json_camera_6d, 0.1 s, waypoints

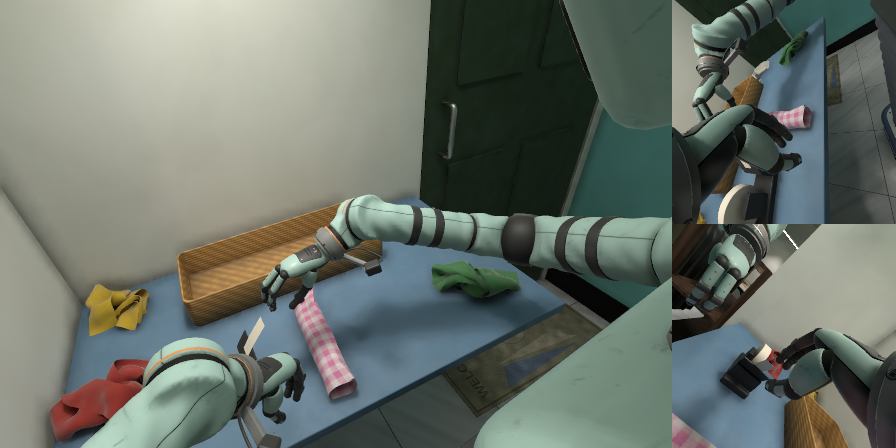R -91 138 610, -36 87 32, -82 -13 -56, 26, tips 13 20 104, 18 58 106, 3 59 106. L -68 249 488, 8 83 55, -43 53 -73, 20, tips 13 -23 104, 18 -56 105, 3 -55 105. Base. Camera 1370, -8 -83 -56
{"right": {"position": [-0.091, 0.138, 0.610], "rotation": [0.446, 0.468, -0.763, -0.819, -0.132, -0.559], "gripper": 0.026, "thumb": [0.013, 0.020, 0.104], "index": [0.018, 0.058, 0.106], "middle": [0.003, 0.059, 0.106]}, "left": {"position": [-0.068, 0.249, 0.488], "rotation": [0.901, 0.175, -0.397, -0.426, 0.531, -0.733], "gripper": 0.020, "thumb": [0.013, -0.023, 0.104], "index": [0.018, -0.056, 0.105], "middle": [0.003, -0.055, 0.105]}, "base": [0.000, 0.000, 0.000]}

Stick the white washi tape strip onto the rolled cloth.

{"right": {"position": [-0.114, 0.147, 0.602], "rotation": [0.462, 0.461, -0.757, -0.731, -0.285, -0.620], "gripper": 0.025, "thumb": [0.013, 0.020, 0.105], "index": [0.018, 0.059, 0.106], "middle": [0.003, 0.059, 0.106]}, "left": {"position": [-0.068, 0.250, 0.488], "rotation": [0.900, 0.175, -0.400, -0.429, 0.527, -0.734], "gripper": 0.020, "thumb": [0.013, -0.023, 0.104], "index": [0.018, -0.057, 0.105], "middle": [0.003, -0.055, 0.105]}, "base": [0.001, 0.000, 0.001]}
